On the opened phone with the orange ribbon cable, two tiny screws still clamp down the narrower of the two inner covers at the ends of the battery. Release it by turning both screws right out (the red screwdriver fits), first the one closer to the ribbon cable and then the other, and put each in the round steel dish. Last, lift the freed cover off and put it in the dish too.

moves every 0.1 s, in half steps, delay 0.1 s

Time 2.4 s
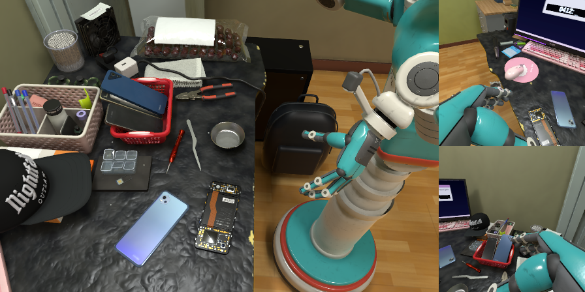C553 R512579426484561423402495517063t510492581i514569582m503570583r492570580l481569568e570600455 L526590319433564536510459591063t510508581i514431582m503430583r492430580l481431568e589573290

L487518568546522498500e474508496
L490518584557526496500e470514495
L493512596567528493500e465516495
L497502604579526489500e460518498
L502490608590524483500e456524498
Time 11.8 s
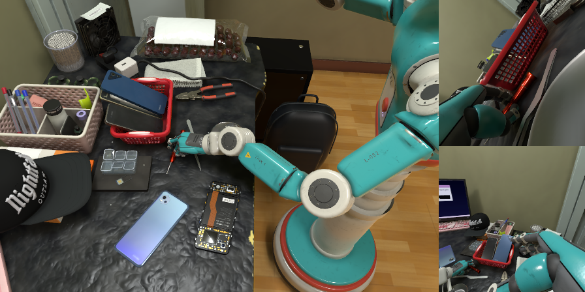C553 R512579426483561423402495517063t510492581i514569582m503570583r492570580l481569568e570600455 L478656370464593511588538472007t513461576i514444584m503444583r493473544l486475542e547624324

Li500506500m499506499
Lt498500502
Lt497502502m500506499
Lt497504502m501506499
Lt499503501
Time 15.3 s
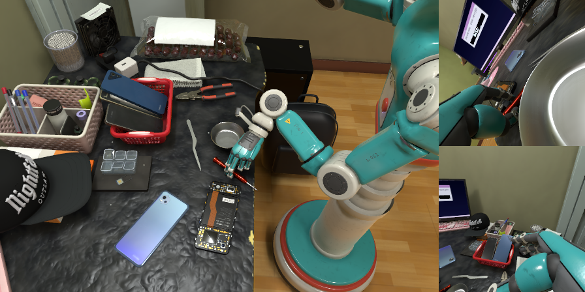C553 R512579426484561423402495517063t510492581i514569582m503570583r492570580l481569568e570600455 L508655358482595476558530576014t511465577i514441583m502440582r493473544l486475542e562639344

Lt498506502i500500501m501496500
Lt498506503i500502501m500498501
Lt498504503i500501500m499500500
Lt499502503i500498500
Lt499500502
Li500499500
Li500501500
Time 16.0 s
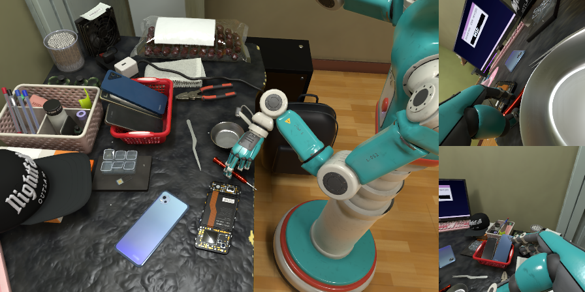C553 R512579426484561423402495517063t510492581i514569582m503570583r492570580l481569568e570600455 L508655358482595476558530576016t510464578i514439584m502437582r493473544l486475542e562639344

Lt499503501i500501500
Lt499505501i500499500
L501500496t499508502i500499500
L501494496t498510502
L503486499t498511503
L504474501
L507468505t501499500
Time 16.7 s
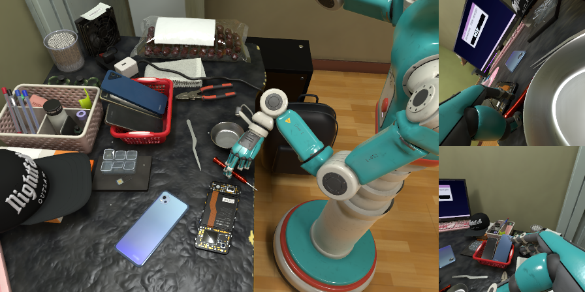C553 R512579426484561423402495517063t510492581i514569582m503570583r492570580l481569568e570600455 L508653358482595476558530576026t509473580i514438584m502437582r493473544l486475542e561639344

L506478502t502494499i500499499m501500500
Lt502492498
hold
hold
L499498497503502499500t500512503i502505500m501508501l500499498
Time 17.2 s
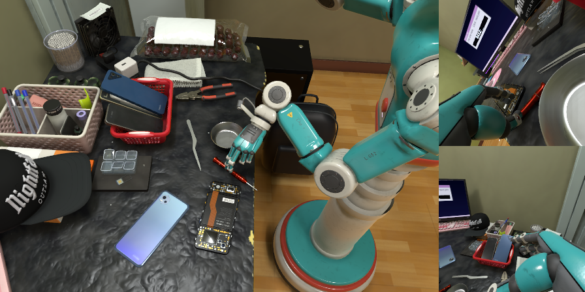C553 R512579426484561423402495517063t510492581i514569582m503570583r492570580l481569568e570600455 L509649359482595476558530576020t510467579i514437583m503437582r493473544l486475542e561639345

L495498496506506496500t499517503i502511500m501512500
L493498495512508492500i501511500m501512500
L489496494513510488500i500510500m501512500l500500499
L488496493513512488500i500505500m500505500
L489498494513512488500i500506500m500505500
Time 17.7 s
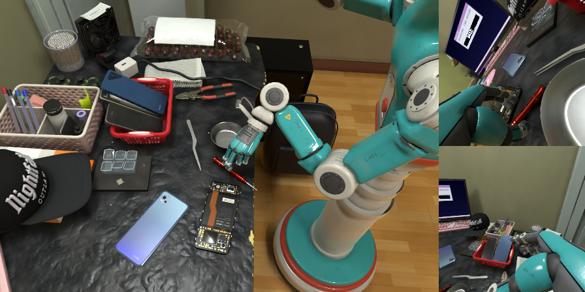C553 R512579426484561423402495517063t510492581i514569582m503570583r492570580l481569568e570600455 L506649358489598486566518573022t509483582i515450583m504452583r493473544l486474539e559638343

L489498494515512489500t501497499i500502499m500501499
L489496494515512489500t501491498i500504499m500504499r500500499l500500499
L489498496513510488500t501498500m500502500r501500500l500499500
L491500496510510491500t501493498i500505499m500504499r500500499l500500499
L495502496507506494500t500505502i500500501m500499501r500500501l500500501
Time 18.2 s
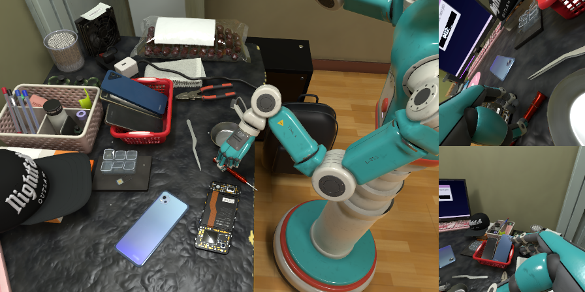C553 R512579426484561423402495517063t510492581i514569582m503570583r492570580l481569568e570600455 L503649357498600498573503568013t510479581i516455582m504455582r494473543l486474539e557637342

L500504496
L503508499i500498501m500498501
L503510499500500500500t500503500
L503512499
L503514499
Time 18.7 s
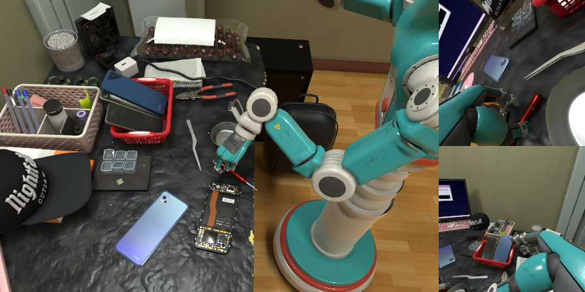C553 R512579426484561423402495517063t510492581i514569582m503570583r492570580l481569568e570600455 L503651357500600500575500566018t510483582i516455583m504455583r493473544l486474540e558637342

L503512499
L501508498
L501504498
hold
L503500499
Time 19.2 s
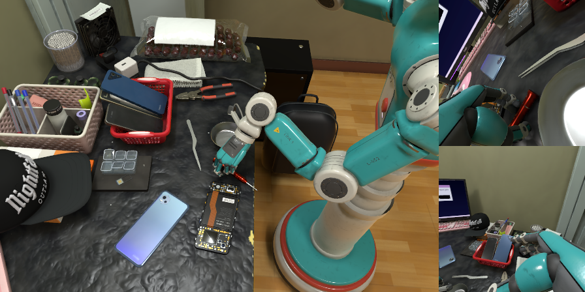C553 R512579426484561423402495517063t510492581i514569582m503570583r492570580l481569568e570600455 L503653357500600500575500566019t510484582i516455583m504455583r493473544l486474540e559638342

hold
Lt500495500i498499500m498499500
Lt500493500i499503500m498504500
Lt500493500i499503500m498504501
Lt500493500
Lm500501501
Li499502500m500501500
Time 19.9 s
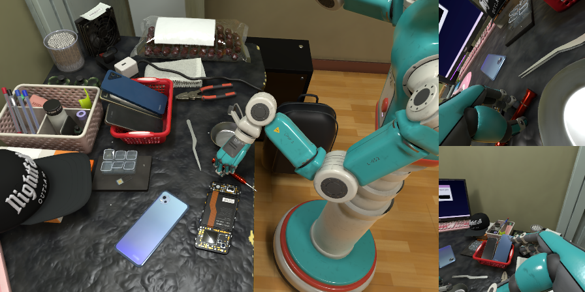C553 R512579426484561423402495517063t510492581i514569582m503570583r492570580l481569568e570600455 L503653357500600500575500566009t510476583i514456583m502458583r493473544l486474540e559638342

Lt500496499
Li499503500
Lt499499499
Lt499500499
Lt498501499
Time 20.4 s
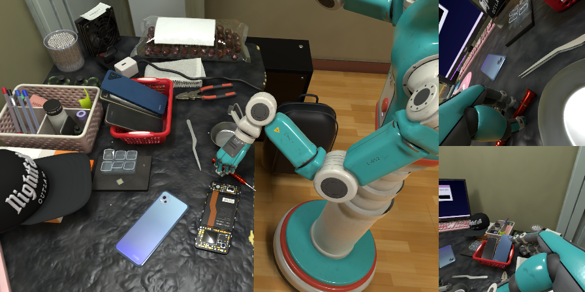C553 R512579426484561423402495517063t510492581i514569582m503570583r492570580l481569568e570600455 L503653357500600500575500566009t510477582i514457584m502458583r493473544l486474540e559638342

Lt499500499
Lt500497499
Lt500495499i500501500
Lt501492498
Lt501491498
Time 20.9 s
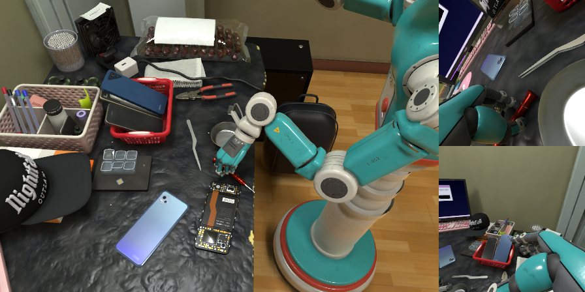C553 R512579426484561423402495517063t510492581i514569582m503570583r492570580l481569568e570600455 L503653357500600500575500566009t509476582i514457584m502458583r493473544l486474540e559638342

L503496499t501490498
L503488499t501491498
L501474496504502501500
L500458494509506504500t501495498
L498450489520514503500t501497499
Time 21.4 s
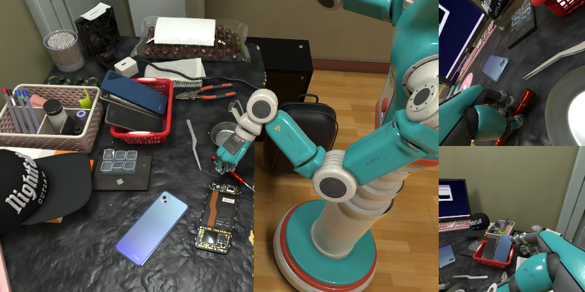C553 R512579426484561423402495517063t510492581i514569582m503570583r492570580l481569568e570600455 L503647357499600505577498564008t509473582i514455584m502456584r493473544l486474540e557637342

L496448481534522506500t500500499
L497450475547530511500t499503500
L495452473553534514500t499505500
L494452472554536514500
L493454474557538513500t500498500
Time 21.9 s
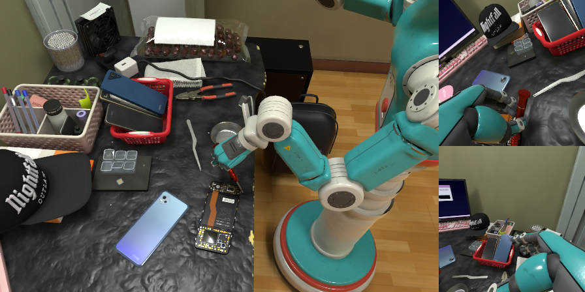C553 R512579426484561423402495517063t510492581i514569582m503570583r492570580l481569568e570600455 L501634352497587548593484534011t509479582i514458584m502458583r493473544l486474540e558637336

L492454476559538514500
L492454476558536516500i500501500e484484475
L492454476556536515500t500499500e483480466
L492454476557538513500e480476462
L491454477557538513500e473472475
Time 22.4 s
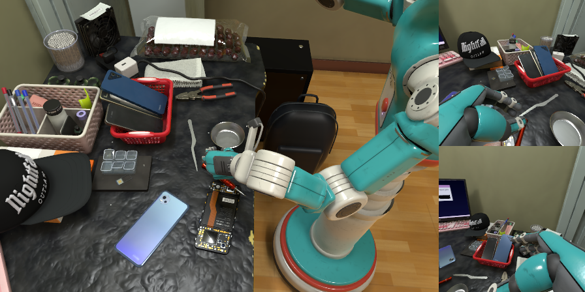C553 R512579426484561423402495517063t510492581i514569582m503570583r492570580l481569568e570600455 L498621346512551585599489493007t509475582i513459584m502458583r493473544l486474540e554632329

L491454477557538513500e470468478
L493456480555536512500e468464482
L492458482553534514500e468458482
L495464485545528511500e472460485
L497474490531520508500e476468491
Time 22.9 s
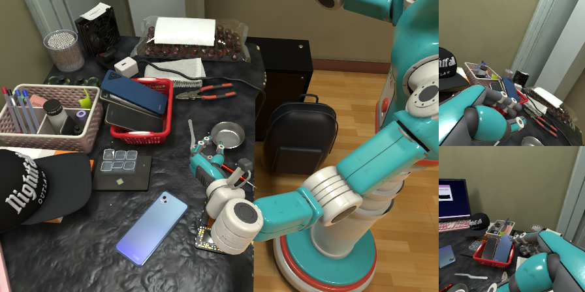C553 R512579426484561423402495517063t510492581i514569582m503570583r492570580l481569568e570600455 L496609341535512593593511464007t509476582i513459584m502458583r493473544l486474540e547623323

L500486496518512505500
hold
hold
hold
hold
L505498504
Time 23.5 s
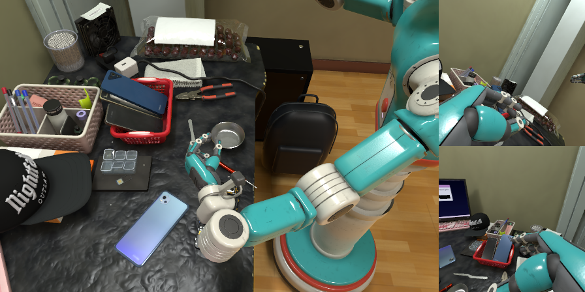C553 R512579426484561423402495517063t510492581i514569582m503570583r492570580l481569568e570600455 L496608340538508592591514461007t509476582i513459584m502458583r493473544l486474540e545621323

hold
hold
L504500501t501502500
L505504504493496497500t501508500i502496499m502496499
L508510507482488495500
L510522512469478492500
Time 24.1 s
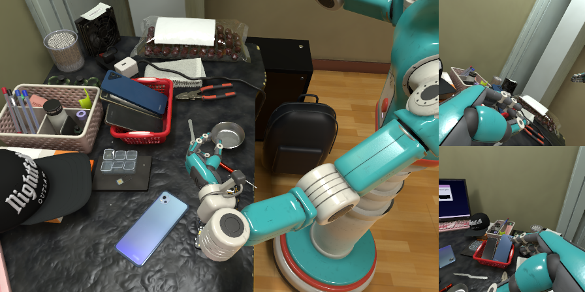C553 R512579426484561423402495517063t510492581i514569582m503570583r492570580l481569568e570600455 L496609341536511593592511463012t510479582i514457583m503457583r493473544l486474540e546623323

L513532518457470488500
L513536522451466488500
L513538522447466486500
L513538522446464486500
L512538524446464486500
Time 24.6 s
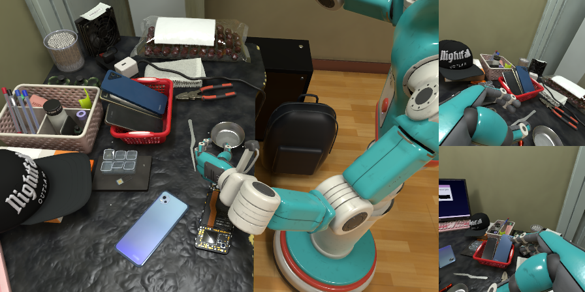C553 R512579426484561423402495517063t510492581i514569582m503570583r492570580l481569568e570600455 L498621346511551585599488494019t510483582i515455583m504455582r493473544l486474540e556631322

L512540526446464486500e513512505
L512540524446464486500e503508510
L512540526446464486500
L510540525446462486500
L510542525445462488500
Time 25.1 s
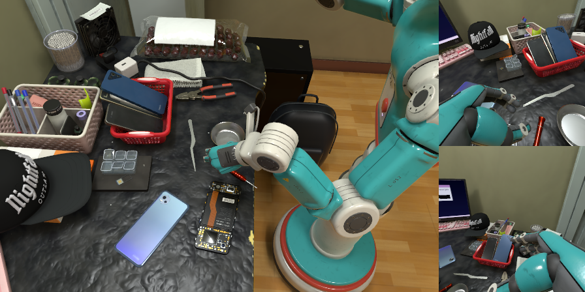C553 R512579426484561423402495517063t510492581i514569582m503570583r492570580l481569568e570600455 L500632352498583555593482531019t510483582i515455583m504455582r493473544l486474540e557633324

L510542525445464488500
L508542524447464486500
L507540522451466488500
L506538517460474491500
L506534513472482494500e498506544
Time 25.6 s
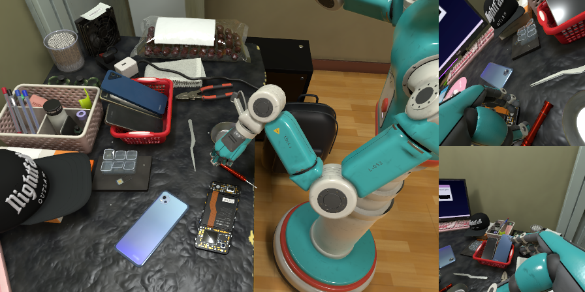C553 R512579426484561423402495517063t510492581i514569582m503570583r492570580l481569568e570600455 L502643357498599510576495565019t510483582i515455583m504455582r493473544l486474540e551632334

L504526506486490497500e506508534
L504516501
L503508499498500499500
hold
hold
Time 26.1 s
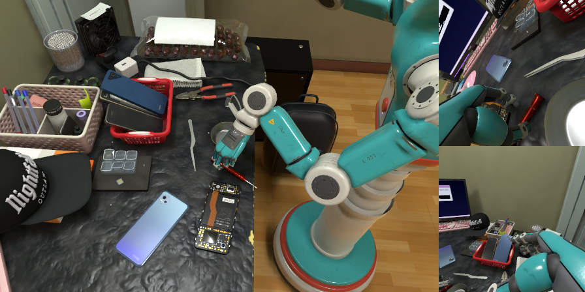C553 R512579426484561423402495517063t510492581i514569582m503570583r492570580l481569568e570600455 L502649359500600500572500570019t510483582i515455583m504455582r493473544l486474540e553633338

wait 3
L501498496
L500498494
L501498496
hold
hold
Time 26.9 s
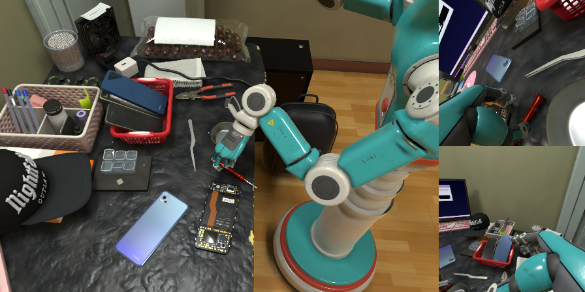C553 R512579426484561423402495517063t510492581i514569582m503570583r492570580l481569568e570600455 L502649358500600500572500570019t510483582i515455583m504455582r493473544l486474540e552633338

L503504499502502501500
L503510499
L504516500
L504518500500502500500
L503514499
L501508498
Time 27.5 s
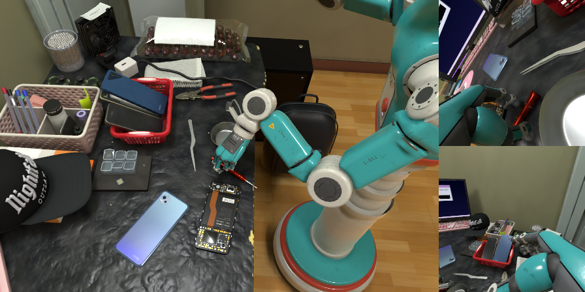C553 R512579426484561423402495517063t510492581i514569582m503570583r492570580l481569568e570600455 L502652358500600500573500569019t510483582i515455583m504455582r493473544l486474540e554634337

L503504499
hold
hold
hold
Lt501493500i499503500m498504501
hold
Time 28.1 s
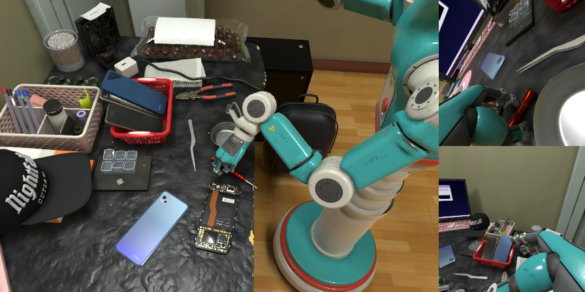C553 R512579426484561423402495517063t510492581i514569582m503570583r492570580l481569568e570600455 L502653358500600500573500569015t510481582i515456583m503456583r493473544l486474540e555635337

Li499503500
Lt500497500i499503500m500504500
Lt500497500i499503500m500504500
Lt500496499i499503500
Lt500493499i500503500m500504500
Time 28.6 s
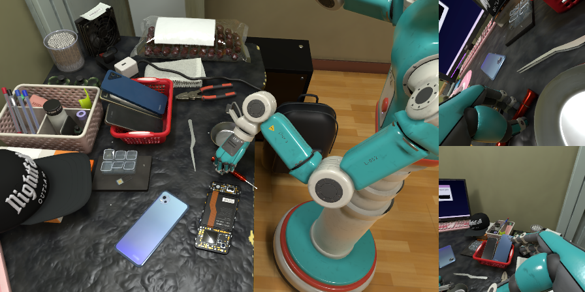C553 R512579426484561423402495517063t510492581i514569582m503570583r492570580l481569568e570600455 L502653358500600500573500569009t511478583i514458583m502460584r493473544l486474540e554634337

Lt500492498i500504500m501504500
Lt499490497i501504500m501504499
Lt499492497i501505499
Lt498493498
hold
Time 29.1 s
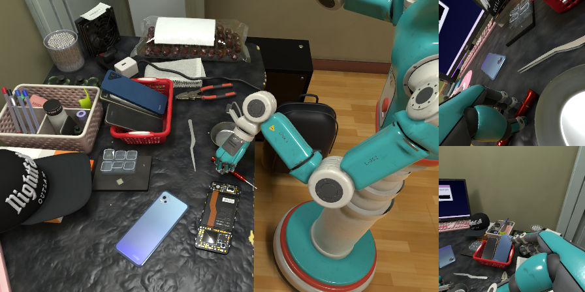C553 R512579426484561423402495517063t510492581i514569582m503570583r492570580l481569568e570600455 L502653358500600500573500569008t510477583i515459584m503460584r493473544l486474540e554634337

hold
L502498501
L502494501
L501488498t499497499
L503484499t499496498
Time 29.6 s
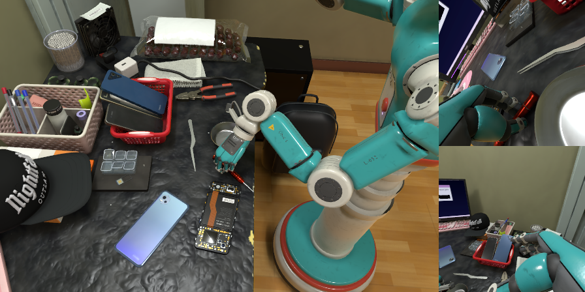C553 R512579426484561423402495517063t510492581i514569582m503570583r492570580l481569568e570600455 L502652358500600500573500569008t509478583i515460584m503460584r493473544l486474540e554634337

L503480499
L503480499t500494497
L503486499t501491497m500505499
Lt501489496i500503499
hold
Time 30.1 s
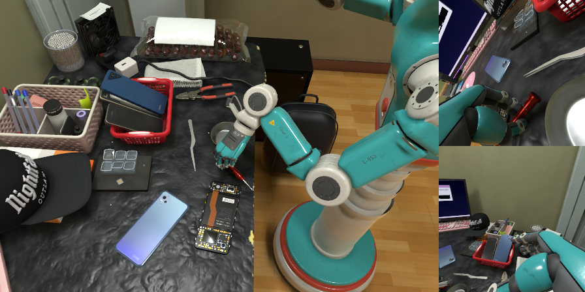C553 R512579426484561423402495517063t510492581i514569582m503570583r492570580l481569568e570600455 L502648358500600500573500569008t508478582i515460583m503460585r493473544l486474540e553633338

hold
L501508498
L501516498
L503516499
L503514499
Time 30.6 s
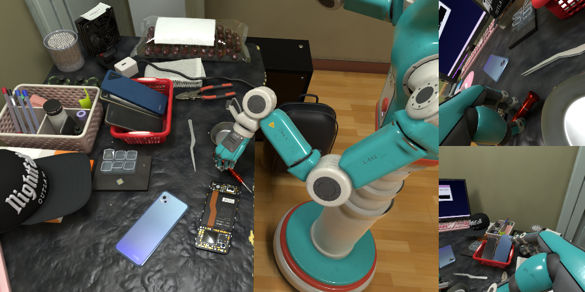C553 R512579426484561423402495517063t510492581i514569582m503570583r492570580l481569568e570600455 L502651358500600500573500569007t508477582i516460584m503460585r493473544l486474540e554634337

L503510499
L503506499
hold
hold
Lt500496500i499496500m499497499
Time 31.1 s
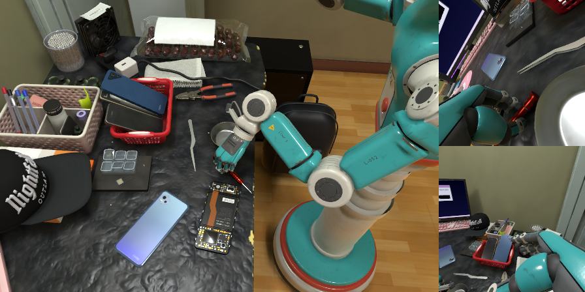C553 R512579426484561423402495517063t510492581i514569582m503570583r492570580l481569568e570600455 L502653358500600500573500569007t508477582i516460584m503460585r493473544l486474540e554634337

Lt500496501m499496500
hold
Li498496499m499497499
Li498501499m500499499
Li499503499m500500499
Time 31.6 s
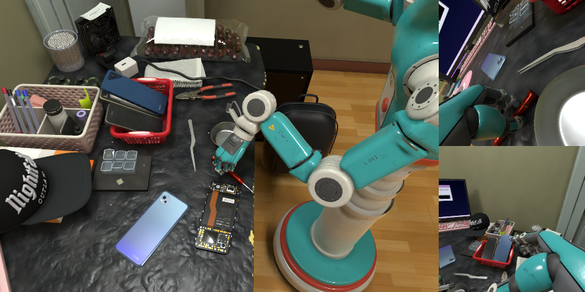C553 R512579426484561423402495517063t510492581i514569582m503570583r492570580l481569568e570600455 L502653358500600500573500569010t508475583i514454583m502454584r493473544l486474540e554634337

Lm500500499
Li501505500
hold
hold
L501498496t500499500i500502500
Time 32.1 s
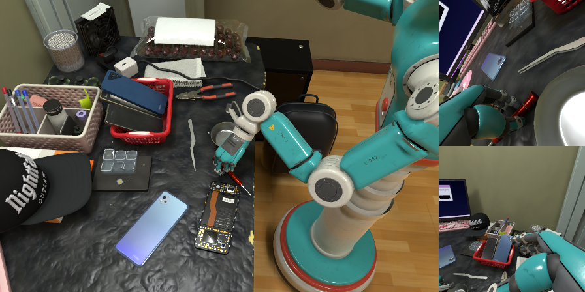C553 R512579426484561423402495517063t510492581i514569582m503570583r492570580l481569568e570600455 L502653358500600500573500569010t508475583i515457584m502455583r493473544l486474540e554634337

Lt500499500i499499500
L500500496500508500500t500502500i499497500m500498500
L500500496500516500500t500504499i499495499m500495500
L501500496500520500500t501511499i500494499
L503500499500518500500t501508499i501498499m501500499
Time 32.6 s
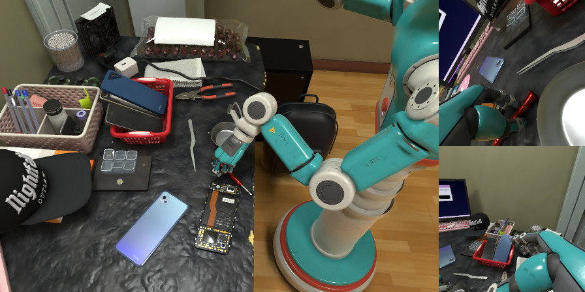C553 R512579426484561423402495517063t510492581i514569582m503570583r492570580l481569568e570600455 L502653358500600500580500560021t508482583i514452583m502450583r493473544l486474540e555635335

L503500499500512500500t502505500i502502500m502504500
Lm502504500
Lt501499500
hold
Lt501493500i498502500m499504500
Lt501491500m499505500
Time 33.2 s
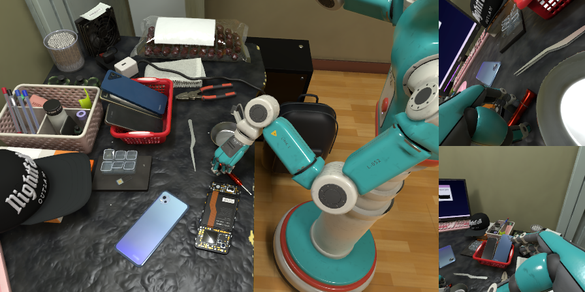C553 R512579426484561423402495517063t510492581i514569582m503570583r492570580l481569568e570600455 L502653358500600500582500557018t510483582i515455583m504455583r493473544l486474540e555635334

hold
Li500501500
Lt500497499m500501499
Lt500496498m500502498
Lt499496498
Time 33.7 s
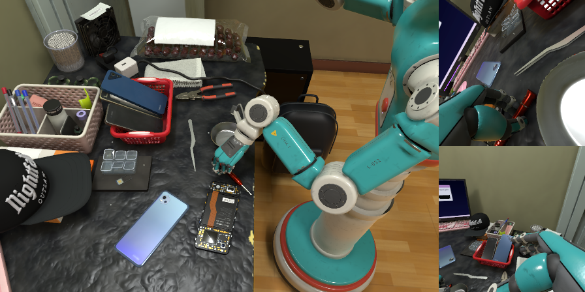C553 R512579426484561423402495517063t510492581i514569582m503570583r492570580l481569568e570600455 L502653358500600500582500557009t511477583i514456583m503458583r493473544l486474540e555635334

Lt499494498m500504498
Lt499493497i500501499
Lt499491498m500505499
hold
hold
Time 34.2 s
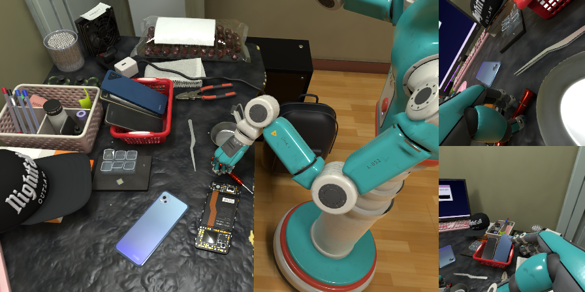C553 R512579426484561423402495517063t510492581i514569582m503570583r492570580l481569568e570600455 L502653358500600500582500557008t510475582i514455583m502458583r493473544l486474540e555635334

L503494499
L503492499
L501488498
L501486498
L503482499
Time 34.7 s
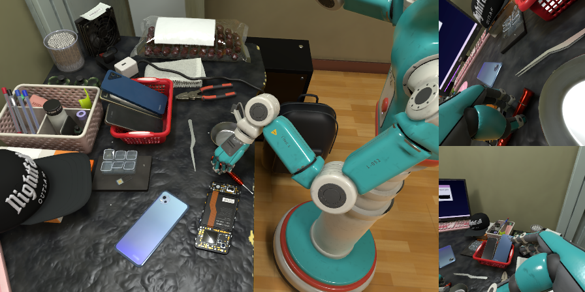C553 R512579426484561423402495517063t510492581i514569582m503570583r492570580l481569568e570600455 L502651358500600500582500557008t510474582i514455583m502458583r493473544l486474540e555634334

L503480499
L503486499
hold
hold
hold
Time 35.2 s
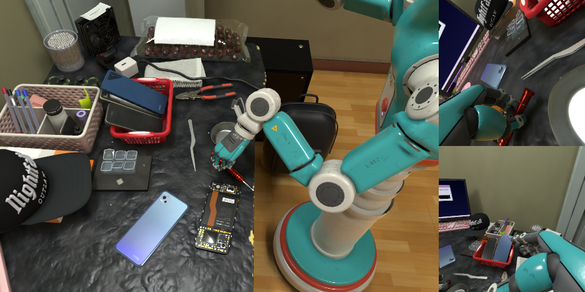C553 R512579426484561423402495517063t510492581i514569582m503570583r492570580l481569568e570600455 L502648358500600500582500557008t510474582i514455583m502458583r493473544l486474540e554634334

L503492499
L501486498504502501500
L500476494514508503500
L501466487522514504500
L498462482534520506500
L498462478542524507500
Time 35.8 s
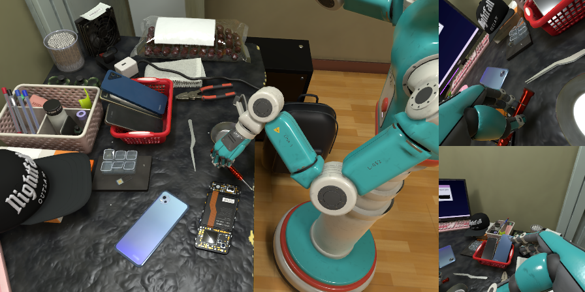C553 R512579426484561423402495517063t510492581i514569582m503570583r492570580l481569568e570600455 L501643356498599512586495551008t510474582i514455583m502458583r493473544l486474540e555633331

L497460475546528509500e514498463
L496460477546528509500e513496466
L496462477548528510500e509498476
L496462477548528510500
L495462479548528510500
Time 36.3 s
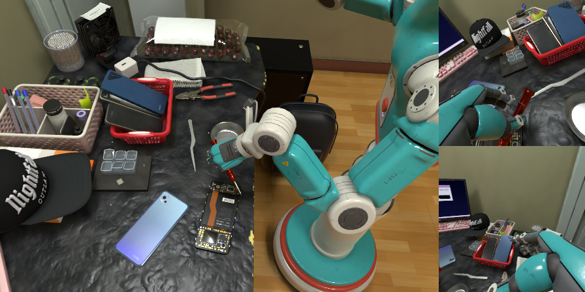C553 R512579426484561423402495517063t510492581i514569582m503570583r492570580l481569568e570600455 L500631351500583556597487520008t510474582i514455583m502458583r493473544l486474540e558633323

L497462480546528509500
L497462480548528510500
L495462479548528510500
L494464481548528510500
L496464483546530509500
